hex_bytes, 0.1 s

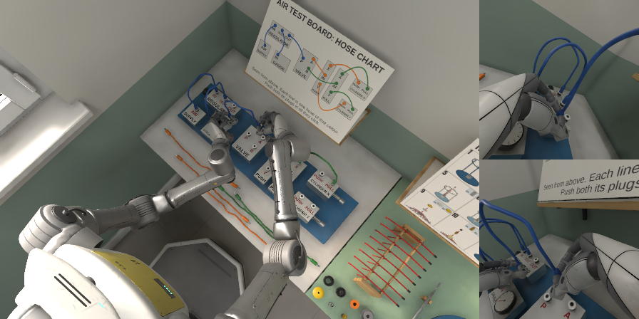R -14 1178 515, -69 70 20, 26 -2 97, 0, tips 18 41 122, 19 63 124, 7 48 67, -11 47 60. L -123 1199 572, 53 47 71, 81 -2 -59, 0, tips 18 -40 122, 19 -62 123, 7 -49 68, -11 -47 61. Base. Camera 2036, -7 95 31, 100 7 0

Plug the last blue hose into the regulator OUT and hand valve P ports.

7FE7E688C82788981AFFF8007F180D7F980C8138008008008008008008477C389083B7E27CAFEC800800800800800800800800800800800800800800800
